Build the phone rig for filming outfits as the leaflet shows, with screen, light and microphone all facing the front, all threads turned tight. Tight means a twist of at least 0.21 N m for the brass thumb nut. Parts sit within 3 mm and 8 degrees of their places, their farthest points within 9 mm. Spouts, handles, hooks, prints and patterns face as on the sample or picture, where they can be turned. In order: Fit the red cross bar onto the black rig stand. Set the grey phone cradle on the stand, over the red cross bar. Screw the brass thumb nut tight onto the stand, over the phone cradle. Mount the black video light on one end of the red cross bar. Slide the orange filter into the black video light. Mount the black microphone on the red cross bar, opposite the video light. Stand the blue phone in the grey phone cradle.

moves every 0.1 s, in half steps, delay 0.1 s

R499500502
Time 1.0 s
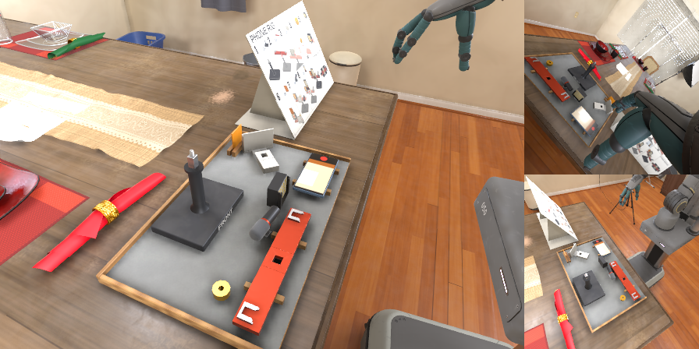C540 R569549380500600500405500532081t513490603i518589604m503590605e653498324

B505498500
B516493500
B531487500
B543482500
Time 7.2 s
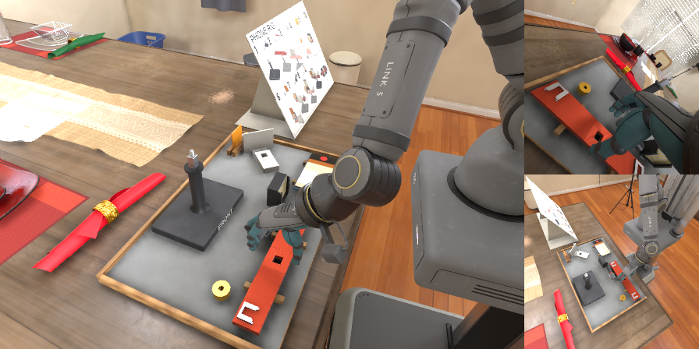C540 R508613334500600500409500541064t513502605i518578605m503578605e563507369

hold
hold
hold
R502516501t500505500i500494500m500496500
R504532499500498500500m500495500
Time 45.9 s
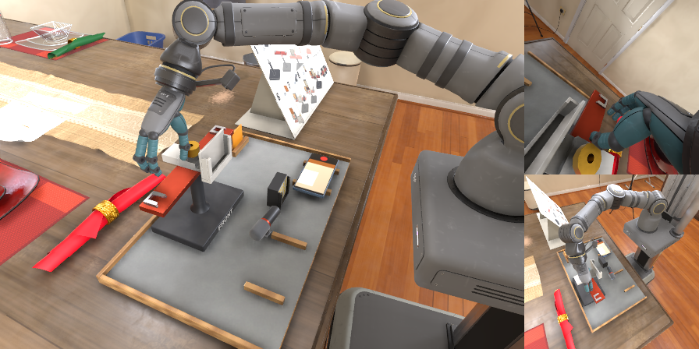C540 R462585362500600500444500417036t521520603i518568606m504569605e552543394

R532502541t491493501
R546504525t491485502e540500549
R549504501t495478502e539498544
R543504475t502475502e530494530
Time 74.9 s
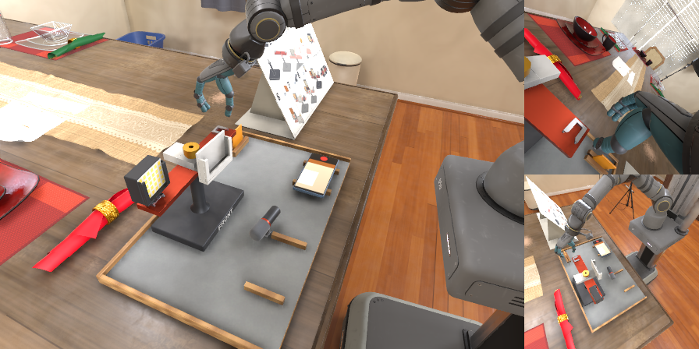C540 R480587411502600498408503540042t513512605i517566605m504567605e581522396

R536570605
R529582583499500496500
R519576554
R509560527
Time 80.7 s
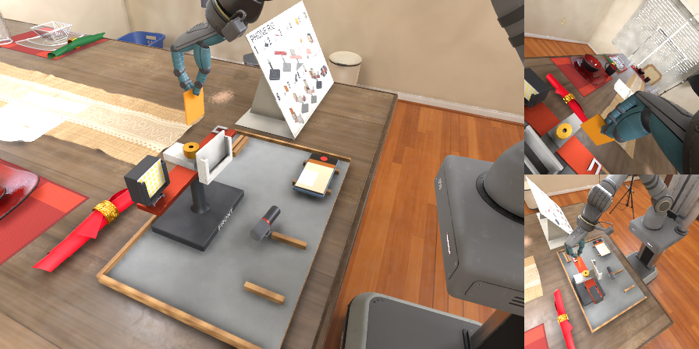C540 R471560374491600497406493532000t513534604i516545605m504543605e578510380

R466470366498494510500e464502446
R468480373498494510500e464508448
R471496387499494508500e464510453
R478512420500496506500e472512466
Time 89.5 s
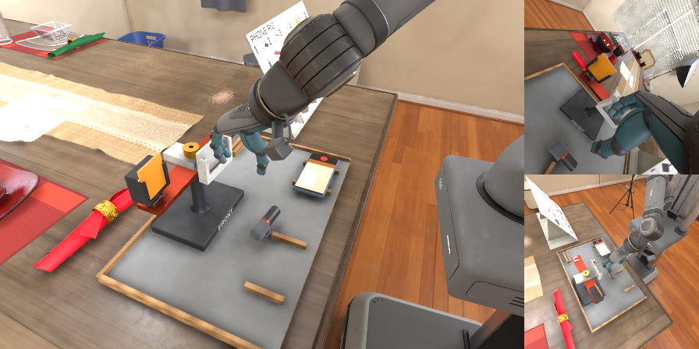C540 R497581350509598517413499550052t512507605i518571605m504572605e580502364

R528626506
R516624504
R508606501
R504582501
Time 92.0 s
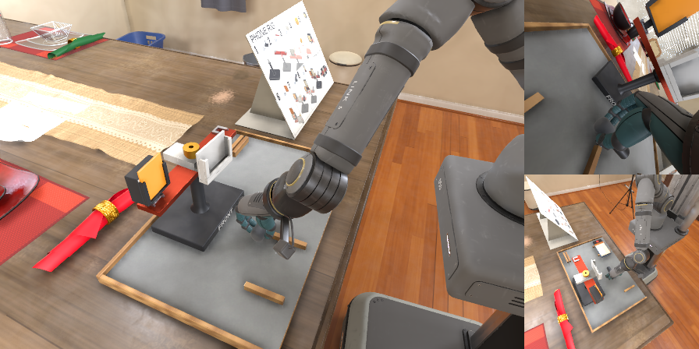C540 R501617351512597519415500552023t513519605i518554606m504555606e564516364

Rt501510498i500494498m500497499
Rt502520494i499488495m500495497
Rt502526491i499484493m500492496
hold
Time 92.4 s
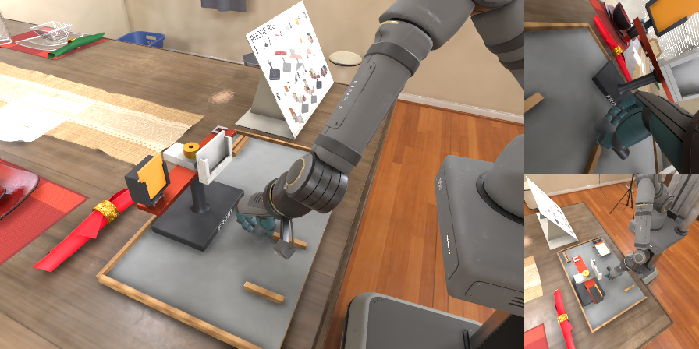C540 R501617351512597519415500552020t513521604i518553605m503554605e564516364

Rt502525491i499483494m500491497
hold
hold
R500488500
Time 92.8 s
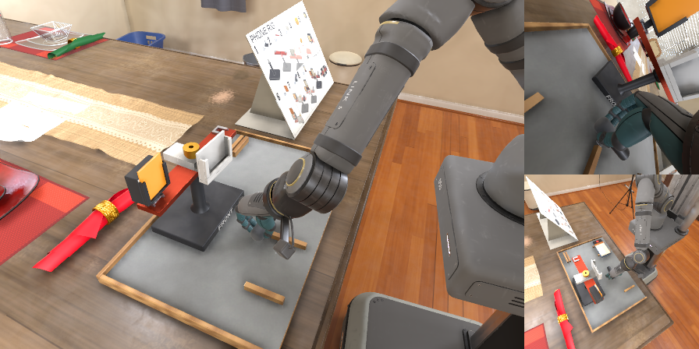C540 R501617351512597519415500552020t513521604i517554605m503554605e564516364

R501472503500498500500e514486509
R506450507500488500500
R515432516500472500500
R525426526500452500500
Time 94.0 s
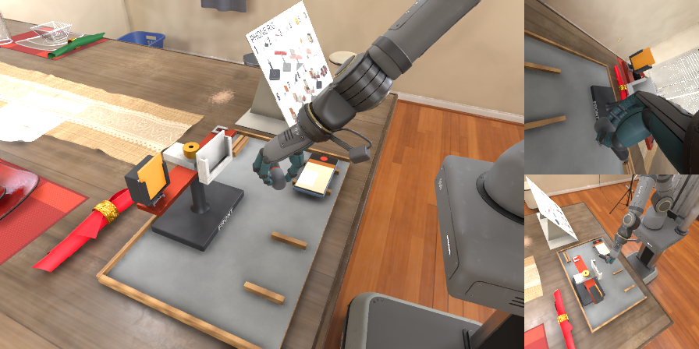C540 R509595363496598522403501477020t513521604i517554605m503554605e595497370

R483460553499442502500e547582679
R472452564501436504500t501524491
R462446574501430504500
R451446582501426504500
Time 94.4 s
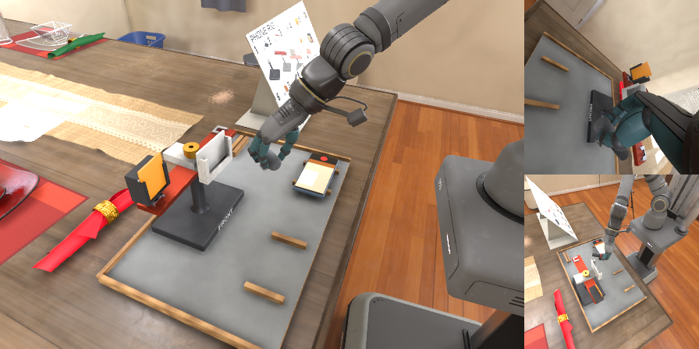C540 R504587374487597518419500442020t512521604i517554605m503554605e601513399

R445452586499424502500
R447464581499428502500
R453478570498436499500
R466492552500452500500
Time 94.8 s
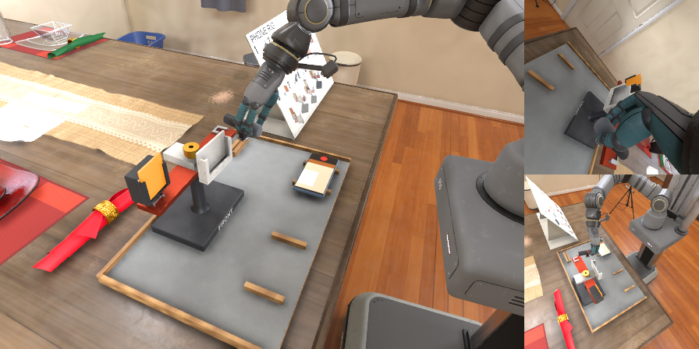C540 R495581386481598511447499415020t512521604i517554605m503554605e595535411

R478504532500468500500
R487508519
R494506511502492501500
R498504506
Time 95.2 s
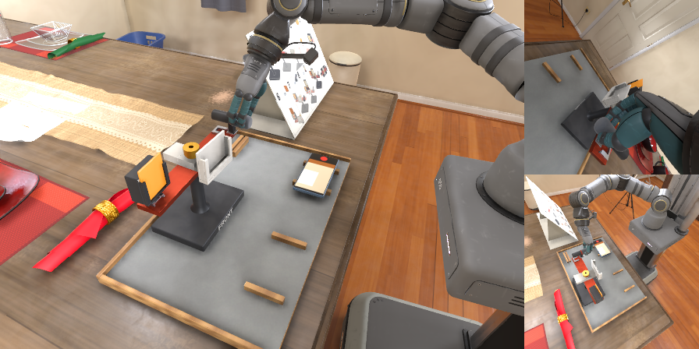C540 R493582389480598509456499410020t512521604i517554605m503554605e590540410

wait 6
R498498499
hold
hold
R500500500
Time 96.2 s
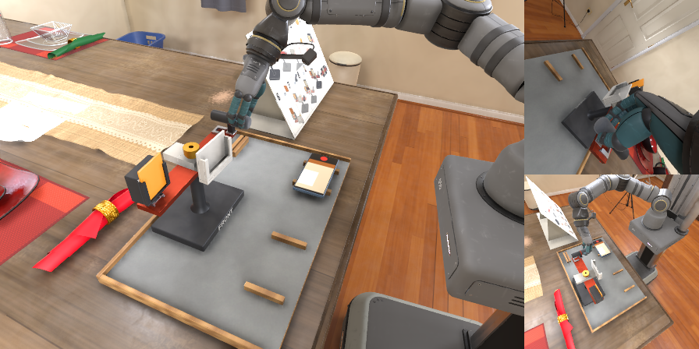C540 R493582390479597509456500410020t512521604i517554605m503554605e589540410

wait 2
R500504500497498501500
R497510501
R492512504499498504500
R488512504501500504500
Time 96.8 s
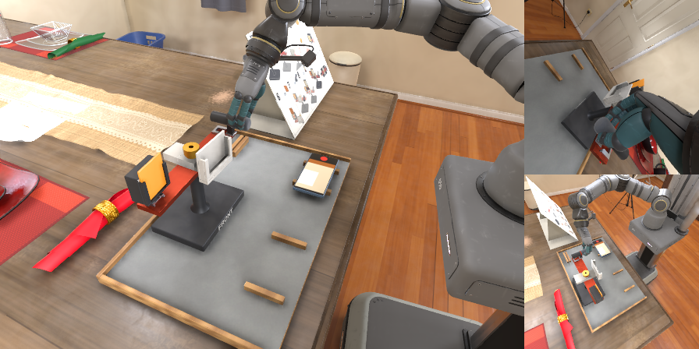C540 R492583390479597508457498410020t512521604i517554605m503554605e589541410

R485510505502500507500
R485508505
R482508508502500505500
R477508511
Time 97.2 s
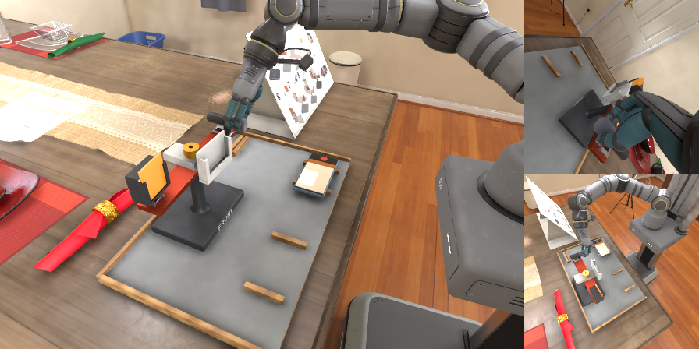C540 R491584390476597509457498410020t512521604i517553605m503554605e588542410

R474510512
R472510513
R471510515
R474510514t500524492
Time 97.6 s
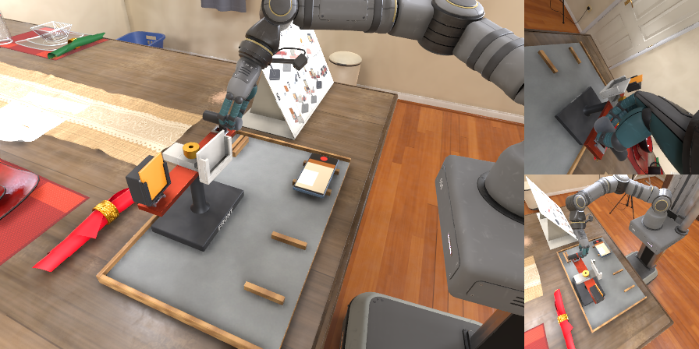C540 R487584392475596509457498410020t513521604i517554605m503554605e585543409

R479510510
hold
R497506503499500497500
R504502499498500495500
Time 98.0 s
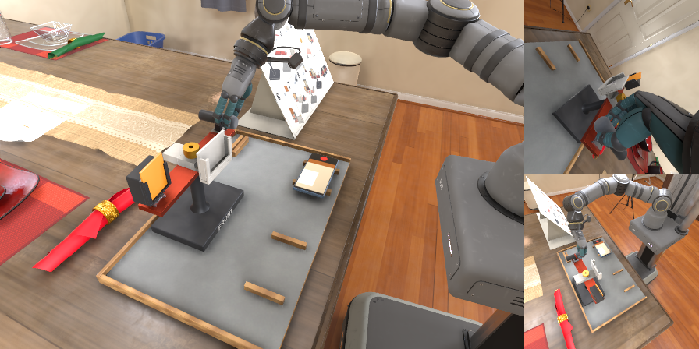C540 R486584392475596509458498409020t513521604i517553605m503554605e583543408

R506502500
R504502499
hold
hold
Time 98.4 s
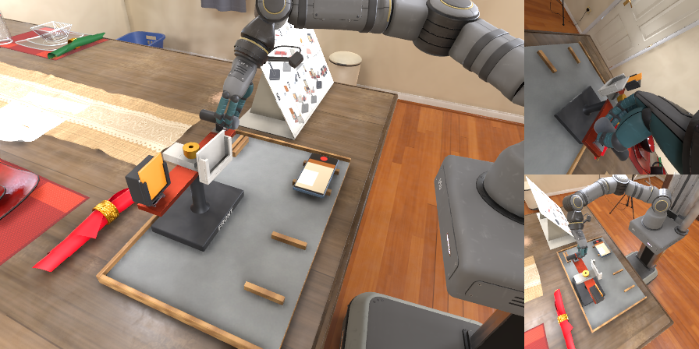C540 R487584392477597508457498410020t512521604i517553605m503554605e584543408

hold
hold
R504502501500498500500
R507502498500496500500e507508505
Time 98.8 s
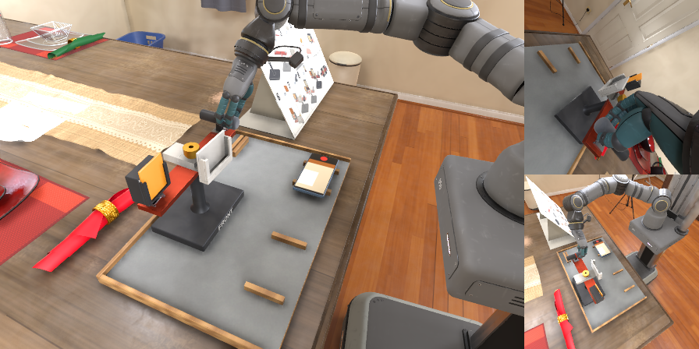C540 R487584392477597508458498409020t512521604i517553605m503554605e584542408

R511504498501494503500
R514504497501494503500
R517504495
R517502495
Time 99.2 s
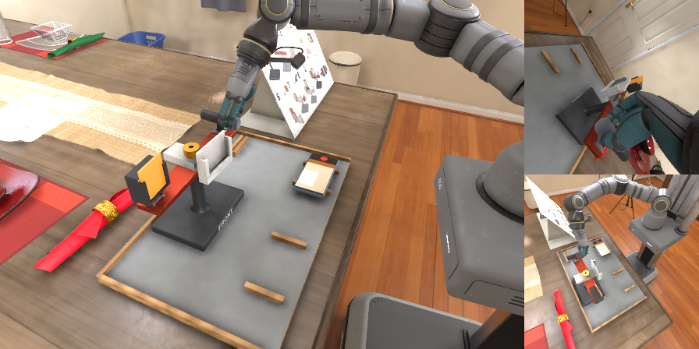C540 R488584392475597509460498408020t511521604i516554606m503554605e586543409

R504500499499498497500
R492496504498498495500
R490496505
hold
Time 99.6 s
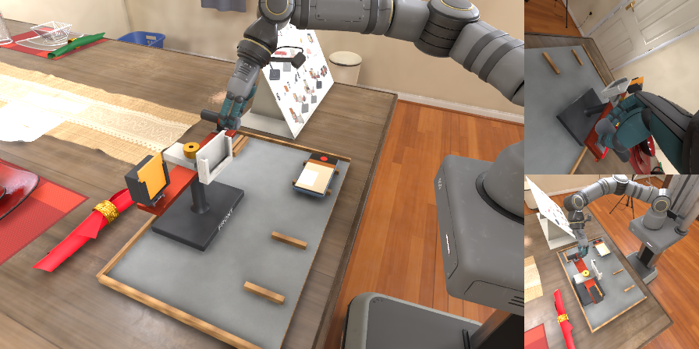C540 R488584392477597507461498408020t511521604i516553605m503554605e584544409

hold
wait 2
Rt501512497i501491497m500495498
R499498502t499500500i500499500m500499500
Rt500499500i500501500m500501500
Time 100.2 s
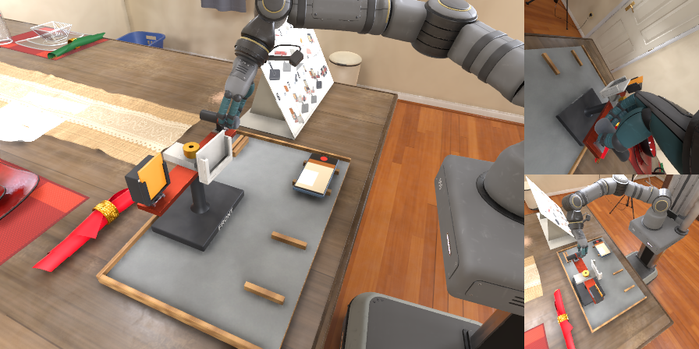C540 R488584392477597507461498408021t511520604i517554606m503554605e584543408

R499496502t500499500i499502500m500502500
R500482500t500499500i499502500m500503500
R502466501500502500500t500498500i500503500m500503500
R511458500502510501500t501493500i500509500m500509500
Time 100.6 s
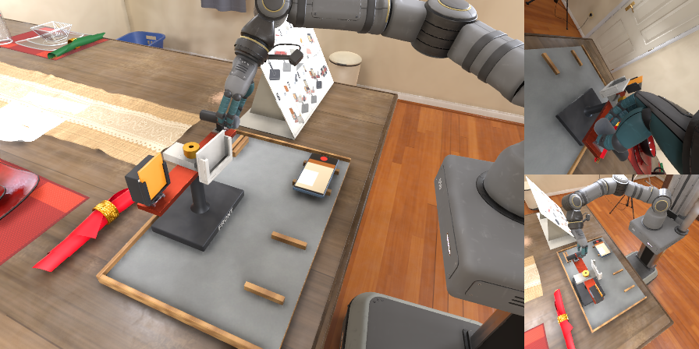C540 R487581392477597507461498408026t511518604i516556606m503557606e583542408

R523460502503522503500t501489500i501514500m500513500
R540472502507538505500t502485500i501517500m500516500
R558484504508554507500t501483500i501518499m501518499e604440519
R571496505510568508500t501483499i501517499m501518499e619420505
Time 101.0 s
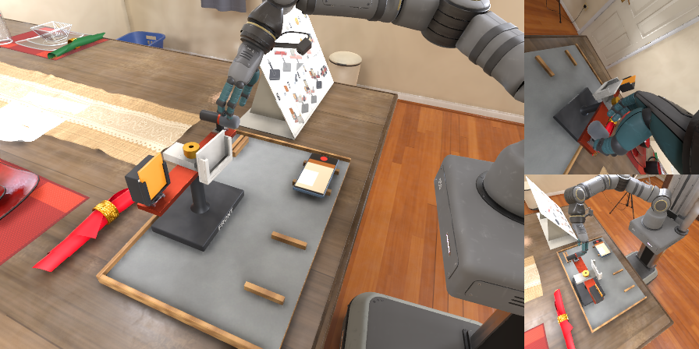C540 R493576393477596515445500417059t512503605i517575606m503574606e594535410

R580506504509576510500t501486498m500515499
R582512502510580508500i500507499
R585516501510580508500t500496499i500504499
R583516500511580506500m500502500
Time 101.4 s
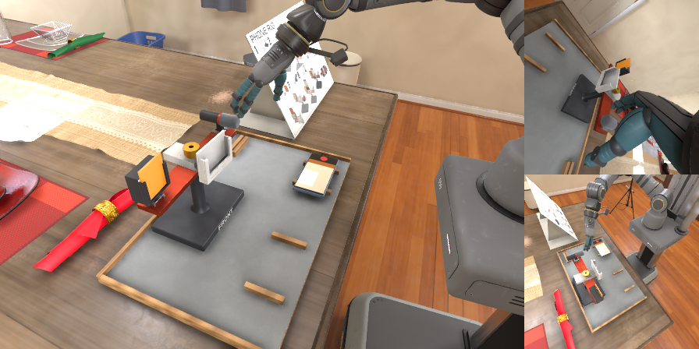C540 R504576394481594529417501444081t513490603i518587605m503588605e611515403

R582518502511578504500
R576516502510574502500
R569514504510568502500e477422296
R564522506509566499500e477460347
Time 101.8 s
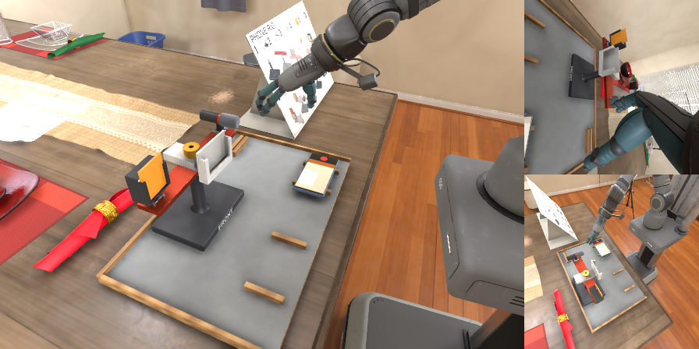C540 R519578395495591542401500488081t513489603i518589604m503590605e613493370

R567542508510568497500
R567566510511570498500
R557598508511562500500
R545622506510552502500e361542351
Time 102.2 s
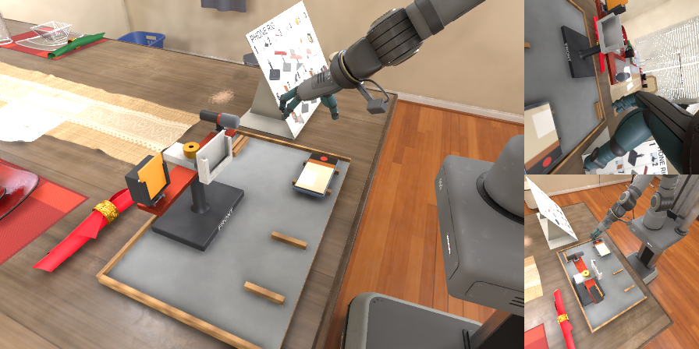C540 R529585396511588545402501521081t513489603i518589604m503590605e605492352

R532638505506534500500e348562379
R524636504503522499500e363570433
R514612503e395560472
R507580498e429546489
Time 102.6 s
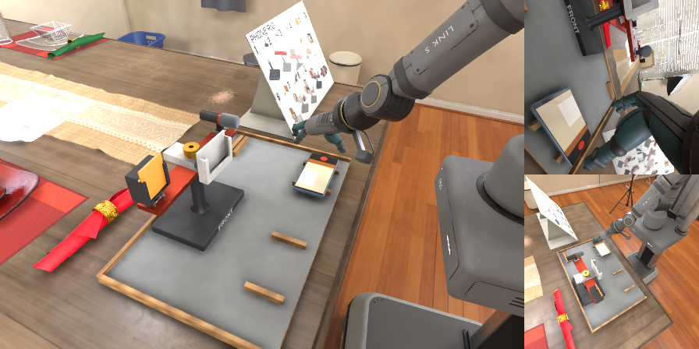C540 R534606397520586547408500539081t513489603i518589604m503590605e582502337

R501546498e460528494
R500522500e479516494
Re491506495
hold
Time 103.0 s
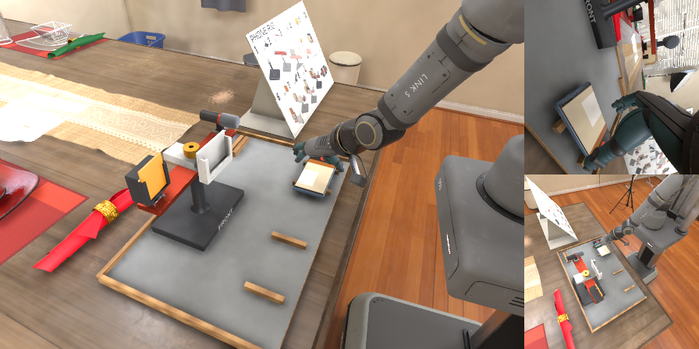C540 R535614397520586546408500540081t513489603i518589604m503590605e577505336

hold
hold
hold
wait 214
R499516502498500499500
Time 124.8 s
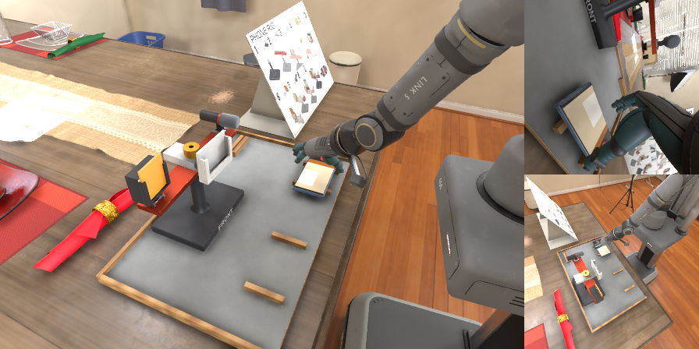C540 R534614397520587546408500540081t513489603i518589604m503590605e577505335

R499530502
R499540502
R499540502
R500530500
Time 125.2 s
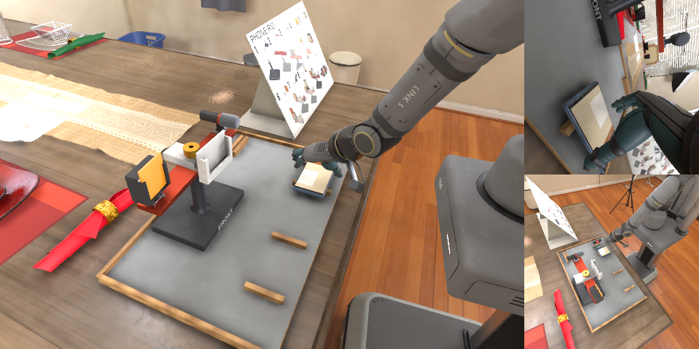C540 R534619397520587546409500540081t513489603i518589604m503590605e572508337

hold
hold
hold
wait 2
R499502502t500508501i500494501m500496500
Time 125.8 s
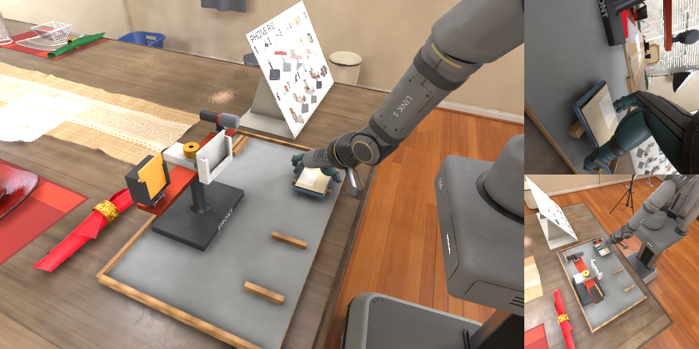C540 R534621397520587545408500540081t513489603i518589604m503590605e571510338

R499506502t500511501i500491501m500494500
Rt500510501m500494500
R499504502t500508500i500494500m500494500
Rt500502500i500499500m500494500
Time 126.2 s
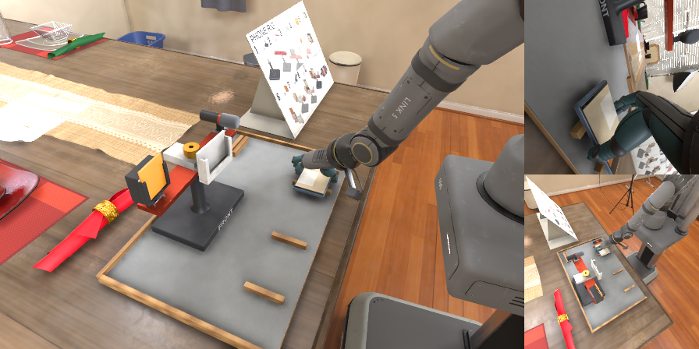C540 R534622397520587545408500540070t513499604i518580605m503583605e570510338

Rm500494500
Rt500503501i500498501m500499501
Rt501516500i500489501m500496500
Rt502530498i500481500m500492500
Rt503539494i499475499m500487500
hold
Rt503538493i499476499m500487499
R499490502
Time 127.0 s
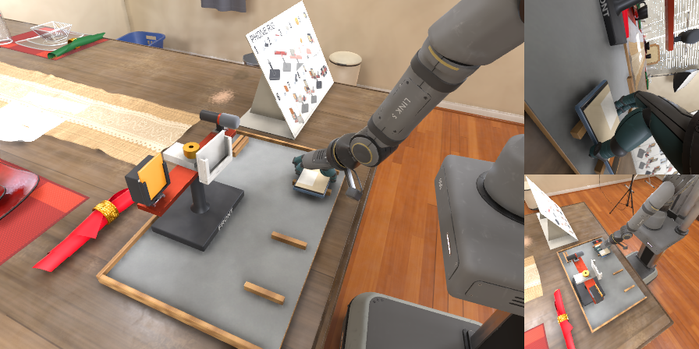C540 R534622397520587545408500540065t512502604i518579605m503580605e570510338

R499474502
R492450499502504507500
R482428496504510518500
R472418494507518528500
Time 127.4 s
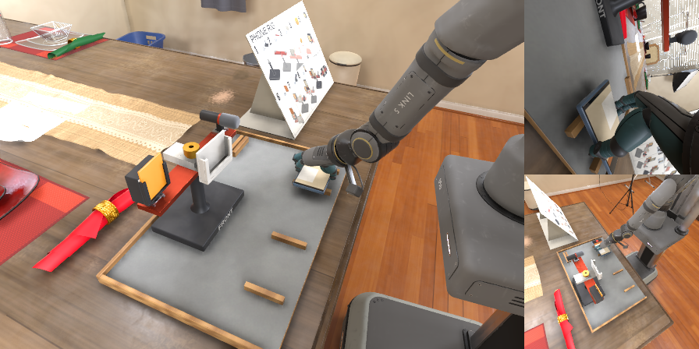C540 R534618397519587546409499541064t513502604i518579605m503580605e575507336

R467420492510522536500
R463430491511524540500e532498452
R461440490510526542500e522508451
R461446490510526542500e514512456
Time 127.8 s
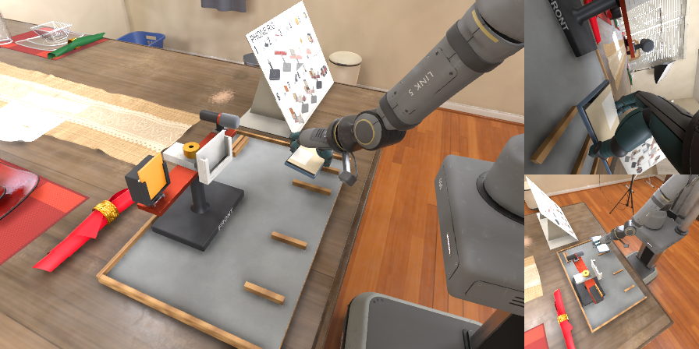C540 R528605395508587548417479551064t513502604i518579605m503580605e581505330

R463448491510526542500e512508468
R466450488508526541500e509506476
R469450486508526541500e509504482
R471450485506526543500e509508476
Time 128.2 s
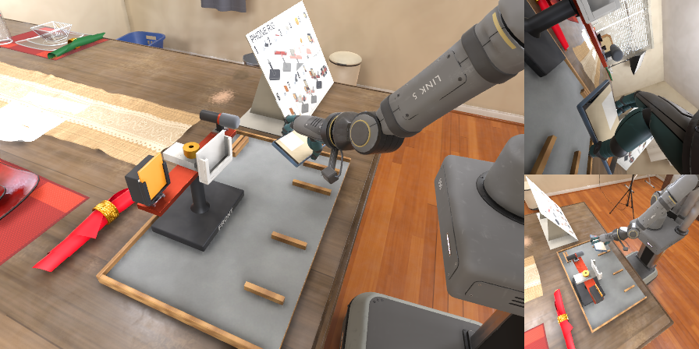C540 R521596393493584553435456562064t513502604i518579605m503580605e583506325

R474452484504526542500e510514467
R476452483501526543500
R478452479499526542500
R482452479498526542500
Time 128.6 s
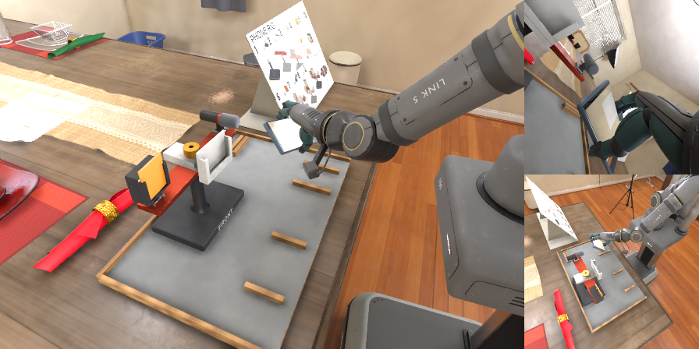C540 R517589391483581556454443568064t513502604i518579605m503580605e584507321

R482454479496526541500e513510475
R482454479495526543500
R481456476493524542500
R481456476491524543500e510510478
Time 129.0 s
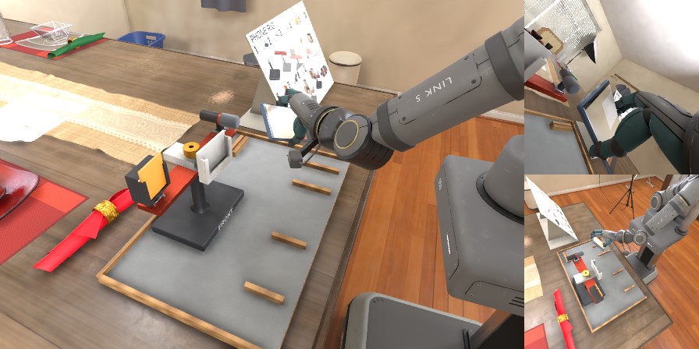C540 R513581387472577557479437575064t513502604i518579605m503580605e586508317

R479458475487522542500e509508480
R478460473485522541500e507506486
R476462472483520541500e507508486
R474464473480520542500t501538493i499475499m501487499e507508486
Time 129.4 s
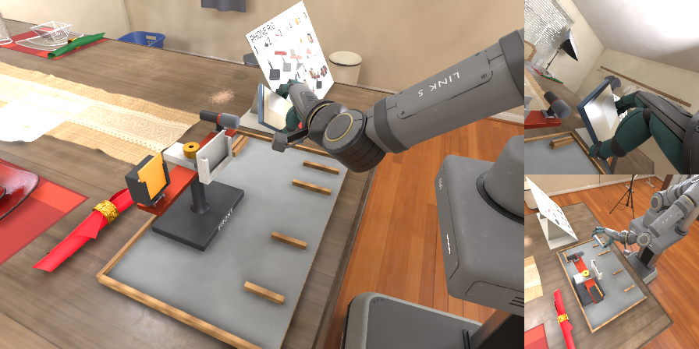C540 R510574382461573556504440580064t513502604i518579605m503580605e588509315

R474464473480518542500e507508488
R470464472479516541500e505510485
R468462471479514541500e505510487
R464460470476512542500e504512482
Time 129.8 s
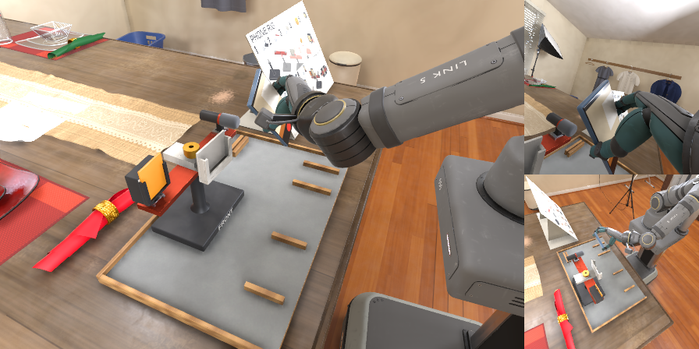C540 R505568378450569553526454585064t512502604i518579605m503580605e589511312

R460458468476510542500e506516479
R456456469474508542500e503520475
R452454468474506542500e500524477
R450454469474504542500e497524478
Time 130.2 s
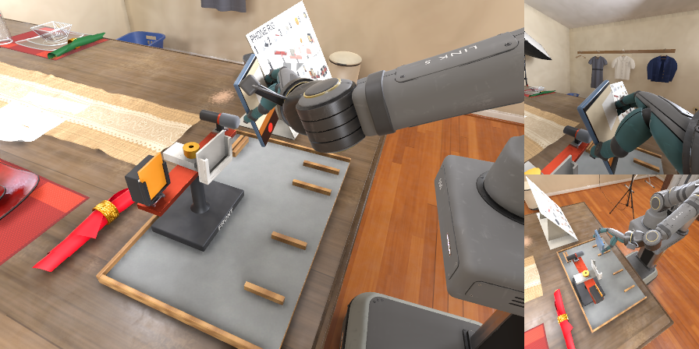C540 R498562372438562547540473588064t511502604i518579605m503580605e589514309

R448456468474502542500e495528479
R450466469475502540500e492530480
R455480471476500536500t504537493e488532481
R465498479481500529500e487532483
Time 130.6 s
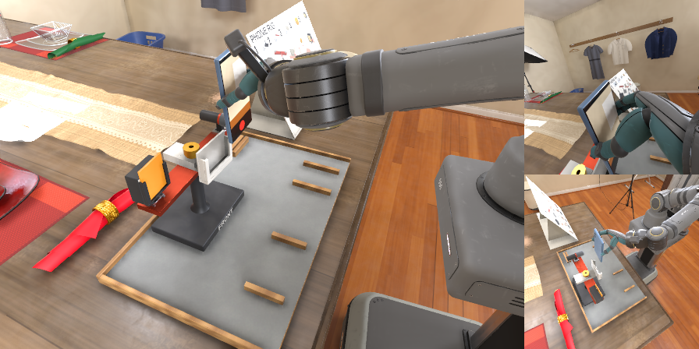C540 R489555366425553540545496589064t511502604i518579605m503580605e588519306

R477514487487500519500e489530483
R487520495494500511500e491528484
R494518500496500505500e494522487
hold
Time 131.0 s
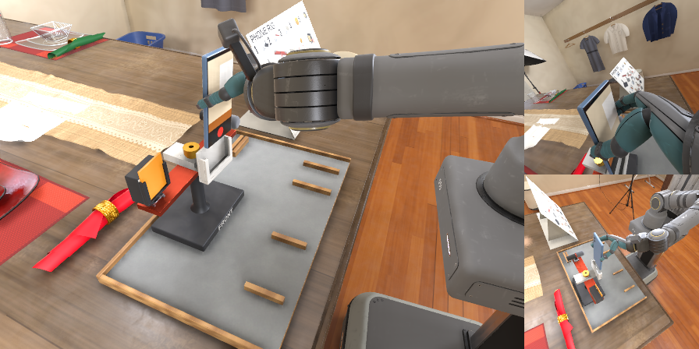C540 R485557364419547536545507589064t511502604i518579605m503580605e586523303

hold
Rt505537493
R502500501
hold
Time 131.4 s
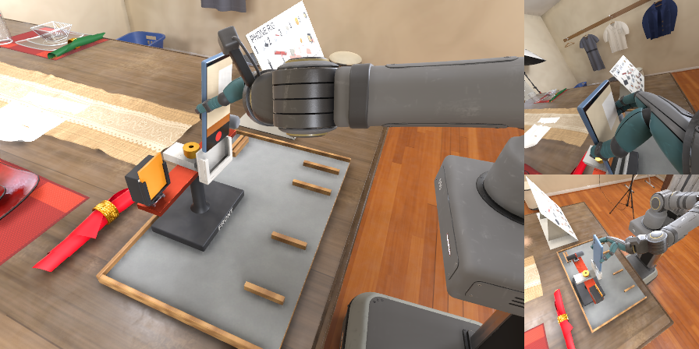C540 R485558364419547536545508589064t512502604i518579605m503580605e586524302

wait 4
R501498504
hold
hold
R499500504
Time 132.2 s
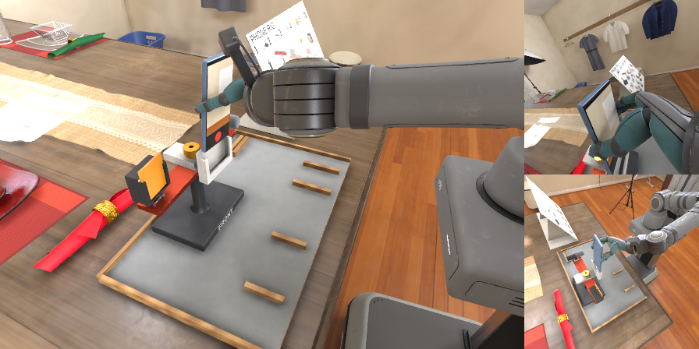C540 R485558364419547536545508589064t513502604i517579605m503580605e586524302

R497500503499500497500
R497500503499498496500
R497500503498498493500
R496502505
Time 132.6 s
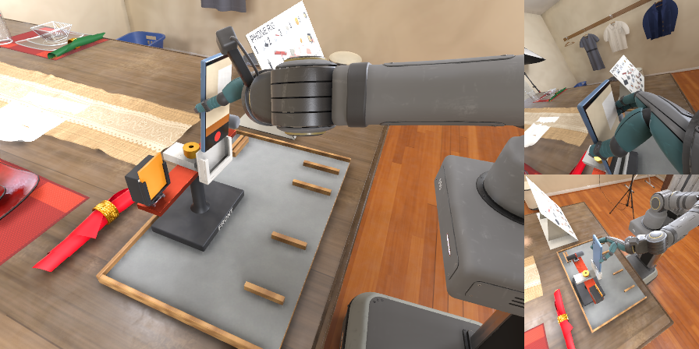C540 R484558364420548535544508589064t513502604i517579605m503580605e586524303

R492504505499498497500
R491506507
R493506506
R495508507
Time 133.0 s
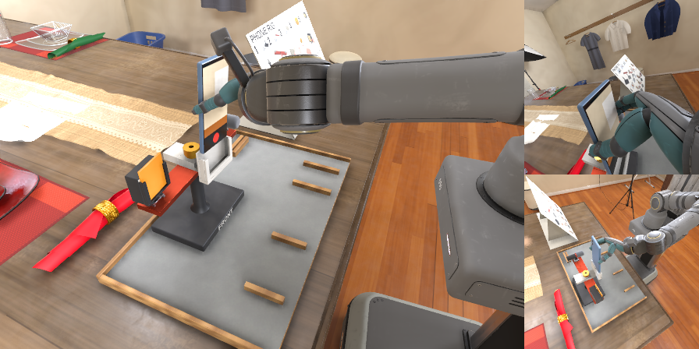C540 R483559365420549535544507590064t513502604i517579605m503580605e584524304

R500506506t502537493
R503508510
R504508508
R502510505501500498500
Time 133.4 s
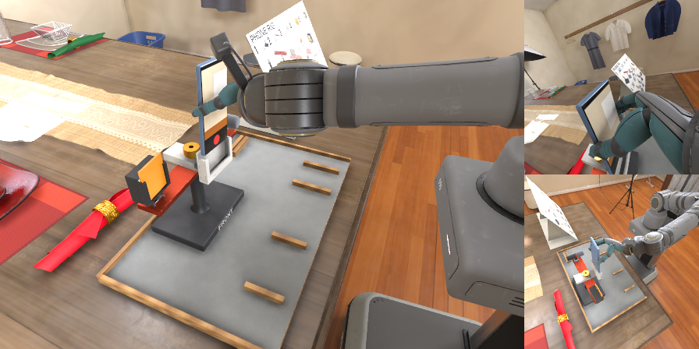C540 R483560365420549534543508590064t513502604i517579605m503580605e584524304

R499512502501500496500
R498512499505500493500
R497512497505500493500
R495514496505500491500
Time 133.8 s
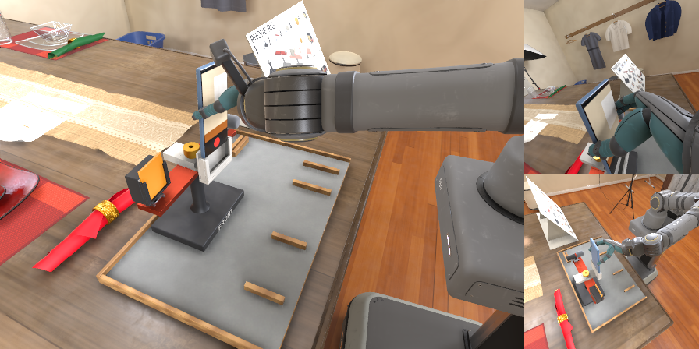C540 R483562365421551535543505590064t515502604i518579605m504579605e583525303

R494518498505502491500
R494518500505502491500t499538493m500488499
R496520501
R497520501
